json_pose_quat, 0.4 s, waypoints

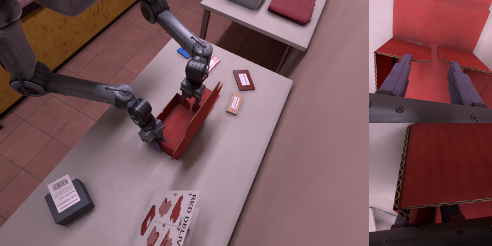R 354 -120 832, 48 -8 -87, 5 100 -6, 27. L 357 121 887, 1 1 -100, 100 0 1, 56. Base. Camera 572 -433 1732, -18 45 -87, 85 51 9
{"right": {"position": [0.354, -0.120, 0.832], "rotation": [0.250, 0.019, 0.968, -0.035], "gripper": 0.027}, "left": {"position": [0.357, 0.121, 0.887], "rotation": [0.001, 0.708, 0.706, 0.005], "gripper": 0.056}, "base": [0.000, 0.000, 0.000]}

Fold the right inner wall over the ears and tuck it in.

{"right": {"position": [0.352, -0.125, 0.825], "rotation": [0.256, 0.018, 0.966, -0.035], "gripper": 0.000}, "left": {"position": [0.353, 0.121, 0.877], "rotation": [-0.001, 0.708, 0.706, 0.001], "gripper": 0.059}}
